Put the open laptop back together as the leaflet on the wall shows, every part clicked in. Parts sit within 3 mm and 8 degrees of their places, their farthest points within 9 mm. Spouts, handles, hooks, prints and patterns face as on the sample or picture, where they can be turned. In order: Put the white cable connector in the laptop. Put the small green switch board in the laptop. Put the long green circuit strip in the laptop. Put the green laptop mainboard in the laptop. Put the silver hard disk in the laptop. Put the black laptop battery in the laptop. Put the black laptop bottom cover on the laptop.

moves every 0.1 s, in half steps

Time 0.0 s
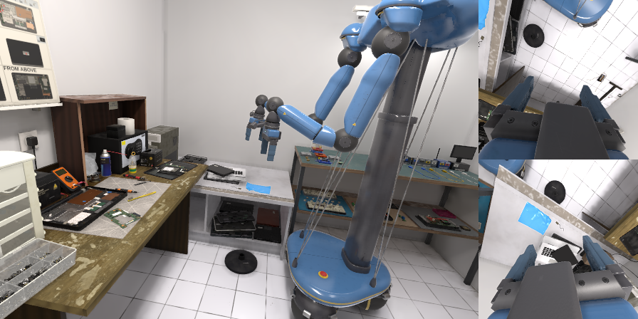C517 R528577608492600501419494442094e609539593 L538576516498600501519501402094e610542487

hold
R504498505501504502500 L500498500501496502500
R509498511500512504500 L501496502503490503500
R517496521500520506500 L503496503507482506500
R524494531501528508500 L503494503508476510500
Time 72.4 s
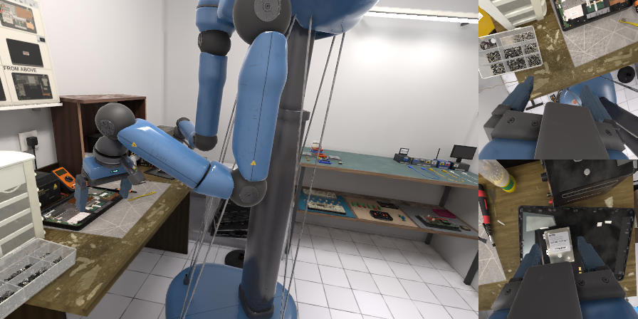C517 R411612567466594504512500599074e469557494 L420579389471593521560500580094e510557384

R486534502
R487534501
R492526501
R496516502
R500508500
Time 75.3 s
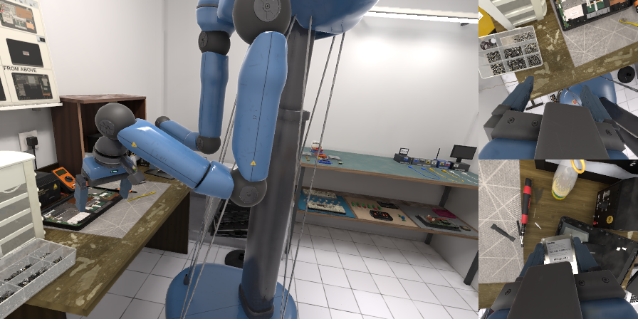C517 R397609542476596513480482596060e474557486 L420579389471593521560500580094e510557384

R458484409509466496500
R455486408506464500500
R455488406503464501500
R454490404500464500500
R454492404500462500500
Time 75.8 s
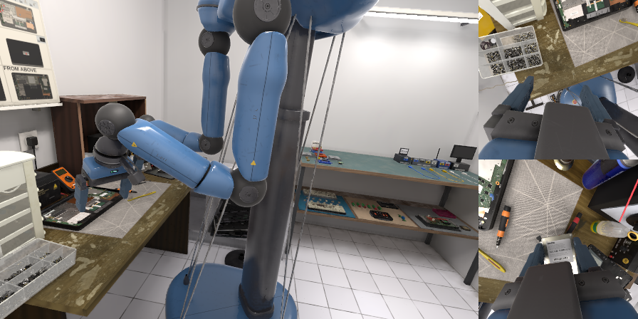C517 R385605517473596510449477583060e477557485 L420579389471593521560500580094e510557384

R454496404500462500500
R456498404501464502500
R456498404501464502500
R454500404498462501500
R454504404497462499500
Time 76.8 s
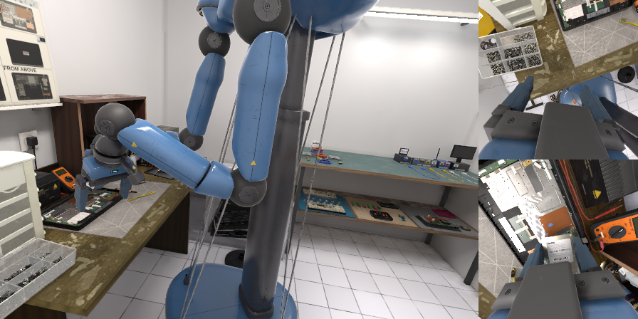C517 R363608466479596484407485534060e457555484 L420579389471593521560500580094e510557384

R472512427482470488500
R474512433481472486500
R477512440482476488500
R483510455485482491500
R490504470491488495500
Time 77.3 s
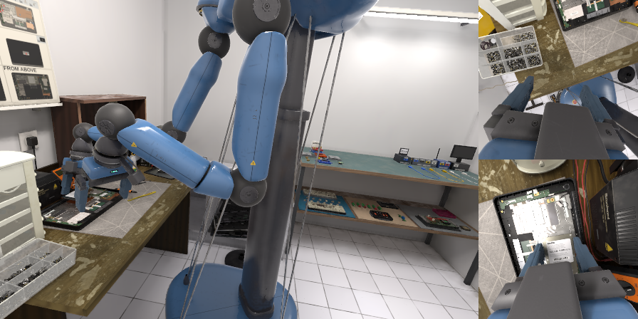C517 R357611450495594467401499514060e440551481 L420579389471593521560500580094e510557384

R494500485497494497500
hold
hold
hold
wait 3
R501512497
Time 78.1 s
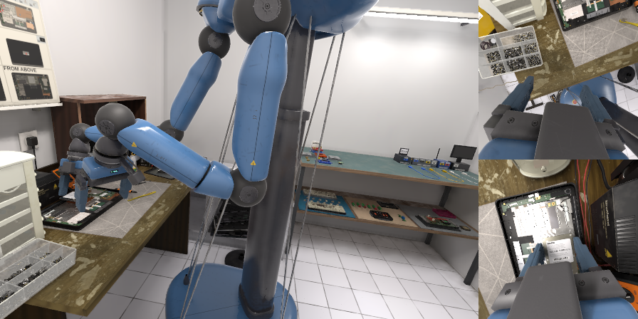C517 R357612449496594466401500513060e438550481 L420579389471593521560500580094e510557384

R500524494500498500500
R500526494
R498522496
R499518498501500502500
R500512500501500502510
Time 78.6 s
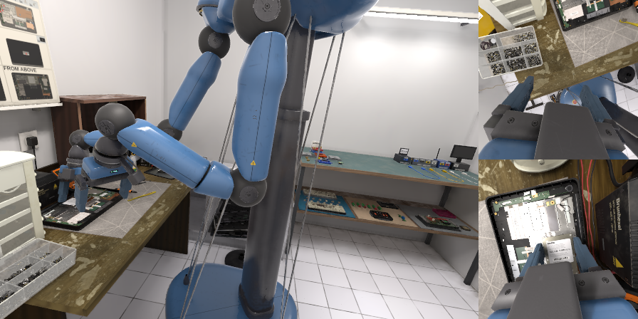C517 R356618448496594466401500512060e437549480 L420579389471593521560500580094e510557384

R502506499500500500505
hold
hold
hold
hold
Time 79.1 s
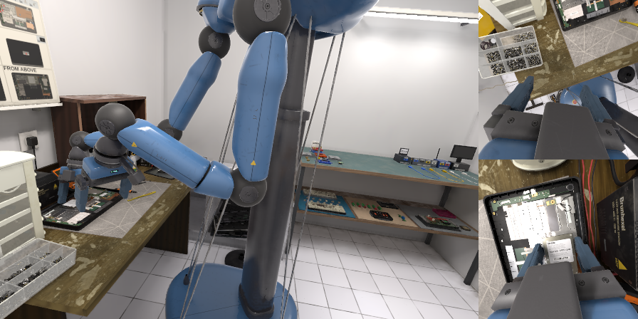C517 R356619448496594466401500512065e436549480 L420579389471593521560500580094e510557384

hold
hold
R500486500
R500474500500500500460
R501480502
hold
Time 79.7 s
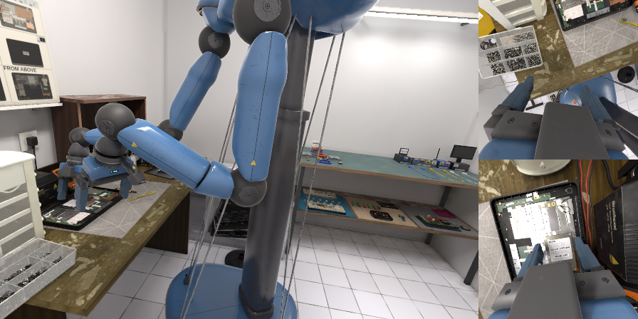C517 R356615448496594466401500512065e437549480 L420579389471593521560500580094e510557384

hold
hold
hold
hold
hold
hold
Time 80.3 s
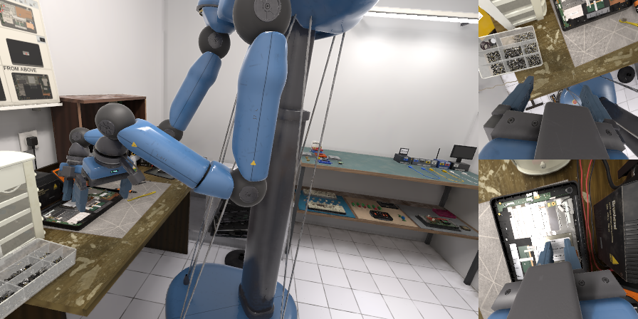C517 R356615448496594466401500512025e437549480 L420579389471593521560500580094e510557384

R501506508
R501512517
R501516513
R500516504
R495510504
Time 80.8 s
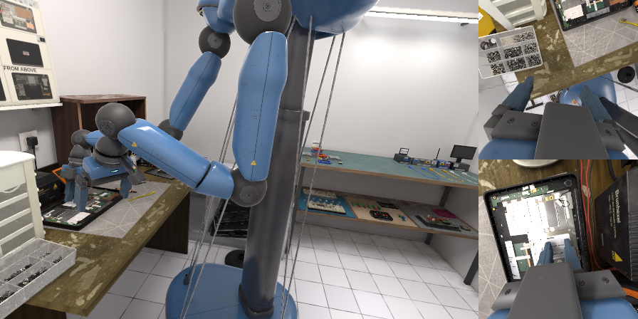C517 R356618450496594466401500512025e437549481 L420579389471593521560500580094e510557384

R490510506
R487510505
R488510503
R493510503
hold
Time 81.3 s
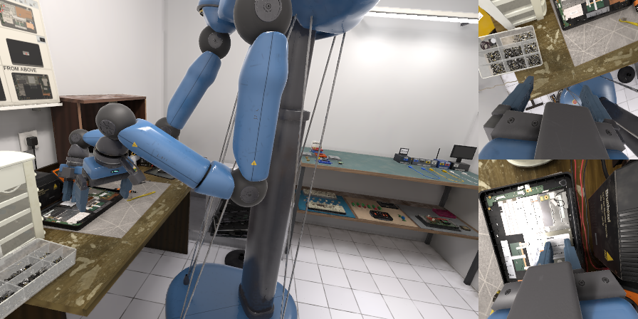C517 R354618451496594466401500512025e434548481 L420579389471593521560500580094e510557384

hold
hold
hold
R502488499500500500500 L494506500501494497460
R504470498501498502540 L489512500500484496460
R508468488505488507540 L485518500500474494460
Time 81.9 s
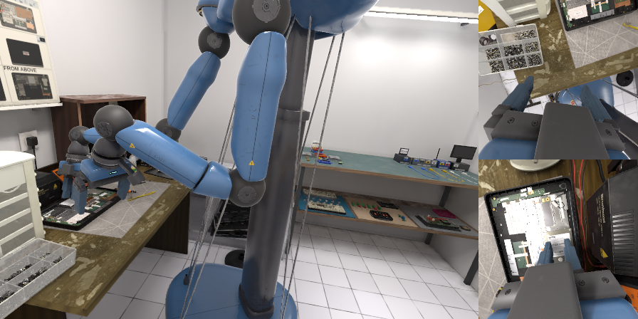C517 R354614451495594466401498510025e435548481 L419581389472594519553499585094e509557384

R517478478508478510540 L485522500499468492500
R520486474512472512540 L482524499501466491460
R521492472512470512540 L478526498501464493460
R521496472512468512531 L478528500501464493460
R521494472512468512500 L479526502504464494460
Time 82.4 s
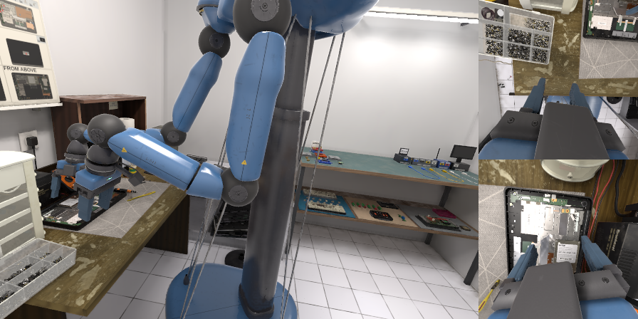C517 R359611444492597475403487481091e441551478 L413588389474596511522495597043e505557384

R523494471513470510500 L479526502506464493460
R523492471513470510500 L480526500506464493464
R523492471513468510500 L480526500505464496500
R523494471513468510500 L479526502505464496500
R521494472512468508500 L479526502505464496500
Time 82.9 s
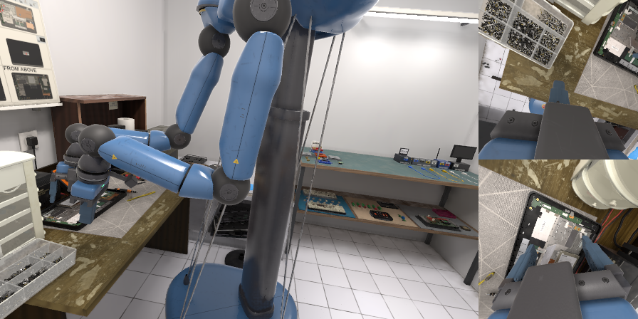C517 R366609436489598484414483452091e446552475 L407596390476597507487490599000e500557384

R521494472513468505500 L479526502505464496500
R522494474513470505500 L478526500505464496500
R518494475511474506500 L480526500504464494500
R514496481509480505500 L481524501504464494500
R510496487505486502500 L481526501503466492500
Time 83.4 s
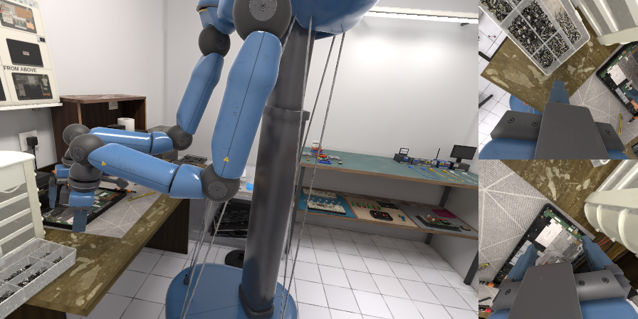C517 R370608429487599492429485431091e448552472 L402603390480598503454488588000e494556384

R507498495503492501500 L483524501503466492500
L483522501503468492500
L487516501502476495500
L492512501500484496500
L496506502501492497500
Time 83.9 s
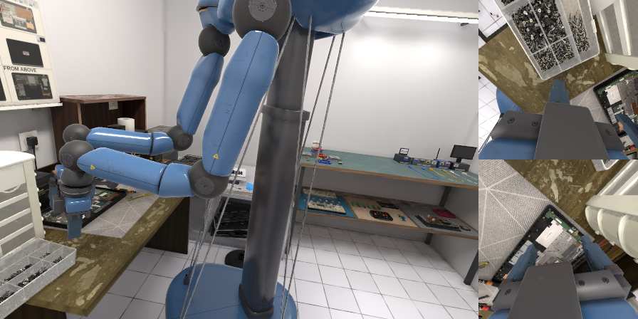C517 R371608429487599492431485429091e448552472 L398608390485599501434490575000e487555385

hold
hold
hold
hold
B499496497
B497486487
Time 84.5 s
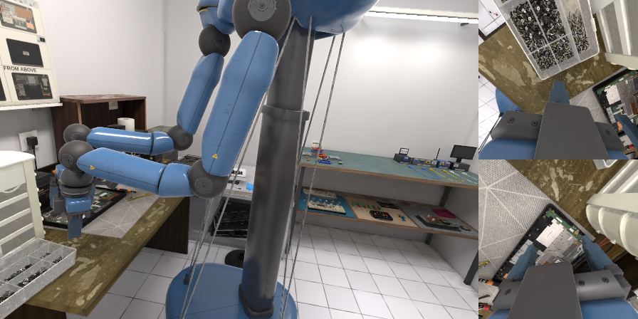C517 R371608431487599493430485430091e448552473 L398608392485599502435489575000e486555385

B495473476
B494466470
B495468473
B497479482
B499493491
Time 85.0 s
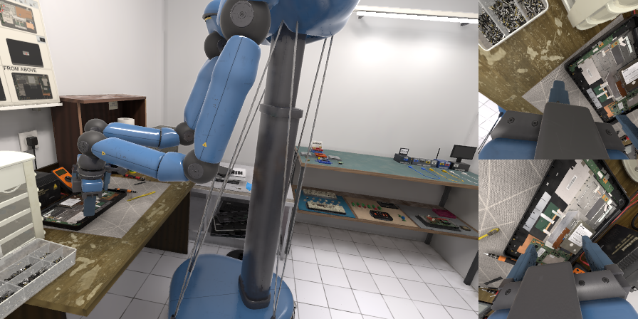C517 R368608460486599492424485436091e450552493 L392608419486599502442490581000e479555403

B500501492
B500503483
B500501471
B500499459
B501496450
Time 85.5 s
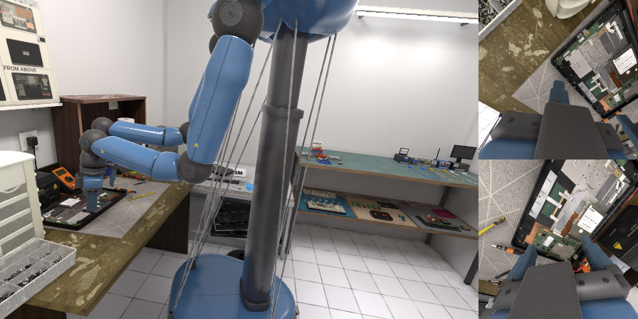C517 R369608472486599495418485444091e453552498 L388608428486599504450489586000e475555405

B501496442
B501497436
B500499430
B500498426
B500498423
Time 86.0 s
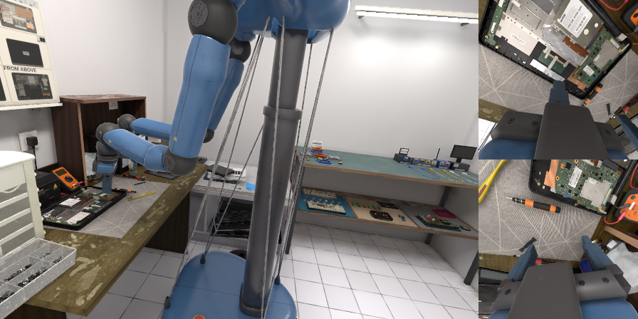C517 R377608508485599499407485467091e465552511 L385608461488599508474489596000e463555416

B501497422
B501497422
B501498425
B501498428
B500498434
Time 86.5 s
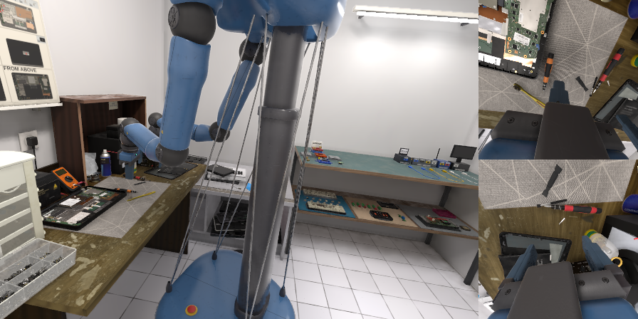C517 R397608545485599503401485495091e482552523 L391608498490599511503489599000e452555432

B500498440
B500499448
B501499457
B501499468
B500499478
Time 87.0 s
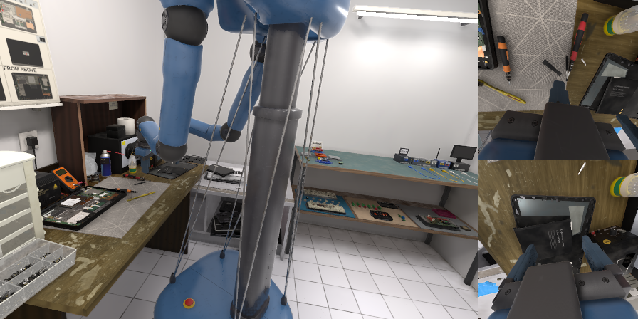C517 R413608563486599506402485512091e494552527 L399608517492599512519490598000e449555444

B500499489
hold
hold
hold
hold
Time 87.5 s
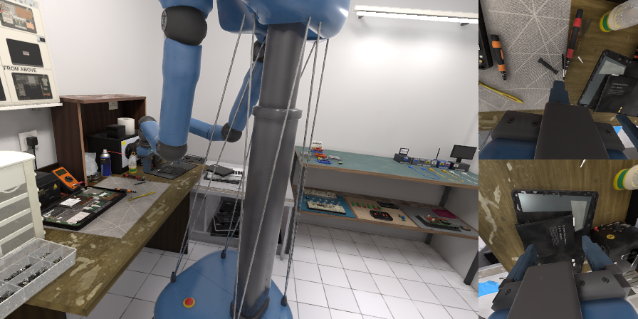C517 R414608564486599506402485513091e495552528 L400608518492599512520489597000e448555445

hold
hold
R505504502498502496500 L503504503497500497500
R510508504496502491500 L506508504491502495500
R514512507494502485500 L509510507488504492500
R516512508493504483500 L510512509485504491500
